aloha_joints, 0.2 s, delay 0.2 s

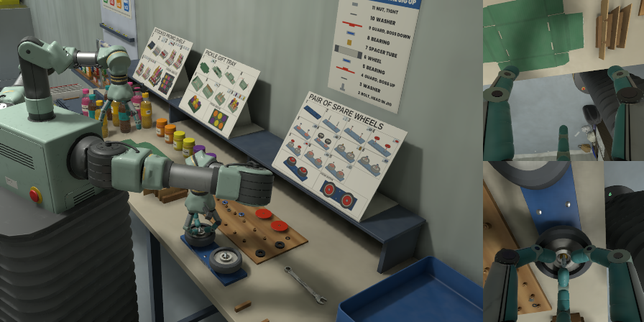R joints 85 68 -106 138 -135 92 110, 317 -296 45, 0 0 -100, -41 91 0, 26, tips 0 -21 132, 18 11 132, -18 10 132. L joints 108 40 -95 104 -113 114 -64, 478 192 250, 0 0 -100, 0 -100 0, 142, tips 0 82 147, 71 -41 147, -71 -41 147. Torso joints 409. Base. Camera -640 -1026 923, 76 46 -46, 54 -84 4
[1.878, 0.698, -1.650, 1.815, -1.975, 1.995, -1.114, 1.00, 0.000, 0.082, 0.147, 0.071, -0.041, 0.147, -0.071, -0.041, 0.147, 1.481, 1.180, -1.858, 2.403, -2.355, 1.614, 1.926, 0.18, 0.000, -0.021, 0.132, 0.018, 0.011, 0.132, -0.018, 0.010, 0.132, 0.409, 0.000, 0.000, 0.000]

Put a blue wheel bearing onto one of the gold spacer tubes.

[1.878, 0.698, -1.650, 1.816, -1.975, 1.995, -1.114, 1.00, 0.000, 0.082, 0.147, 0.071, -0.041, 0.147, -0.071, -0.041, 0.147, 1.517, 1.187, -1.837, 2.421, -2.323, 1.651, 1.911, 0.18, 0.000, -0.021, 0.133, 0.018, 0.011, 0.132, -0.019, 0.010, 0.132, 0.409, 0.000, 0.000, 0.000]
